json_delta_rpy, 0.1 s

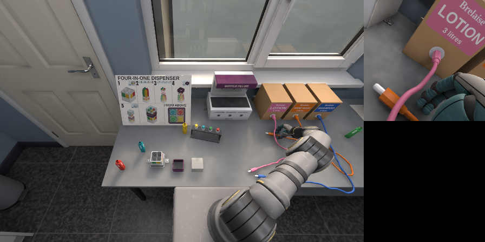R 503 -406 17, 5 13 -99, 97 -25 2, 29, tips 13 18 105, 20 60 105, 6 60 105. Base. Head 0 52. Camera 15 157 772, 62 0 -79, 0 -100 0

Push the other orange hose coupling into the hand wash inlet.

{"arm": {"position": {"x": 2.1, "y": 6.9, "z": -0.5}}}
